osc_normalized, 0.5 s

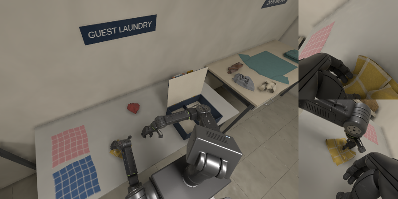R 414 -21 162, -5 -10 -99, 43 90 -11, 24, tips 13 21 105, 17 58 105, 4 57 106, -11 58 102, -23 59 91. L 503 203 15, -2 -1 -100, -77 -63 2, 30, tips 13 -18 105, 18 -61 105, 3 -61 104, -11 -60 102, -23 -62 92. Base. Camera 51 213 1116, 54 -33 -77, -47 -88 5

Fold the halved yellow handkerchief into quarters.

[0.000, 0.000, 0.000, 0.000, 0.000, 0.000, 0.41, 0.000, 0.000, 0.000, 0.000, 0.000, 0.000, 0.000, 0.000, 0.000, 0.000, 0.000, 0.000, 0.000, 0.000, 0.000, -0.022, -0.021, 0.000, 0.000, 0.000, 0.000, 0.21, 0.003, -0.084, -0.007, -0.006, 0.027, 0.004, 0.000, 0.012, 0.004, 0.000, 0.006, 0.000, 0.000, 0.009, -0.003, 0.000, 0.000, 0.000]
